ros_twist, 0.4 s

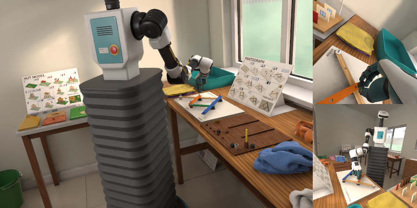R 581 -176 90, 0 4 -100, 84 54 2, 8, tips 15 37 125, 24 62 126, 5 57 125, -10 43 56, -22 42 51. Base. Camera -1045 -725 634, 83 45 -34, 44 -89 -12

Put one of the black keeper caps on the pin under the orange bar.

twist: {linear: {x: -0.001, y: 0.001, z: -0.029}, angular: {x: 0.00, y: 0.00, z: 0.00}}
gripper: {position: 0.000}
thumb: {thumb_x: 0.000, thumb_y: 0.000, thumb_z: 0.000}
index: {index_x: 0.000, index_y: 0.000, index_z: 0.000}
middle: {middle_x: 0.000, middle_y: 0.000, middle_z: 0.000}
ring: {ring_x: 0.000, ring_y: 0.000, ring_z: 0.000}
little: {little_x: 0.000, little_y: 0.000, little_z: 0.000}
cmd_vel: {linear: {x: 0.000, y: 0.000}, angular: {z: 0.000}}
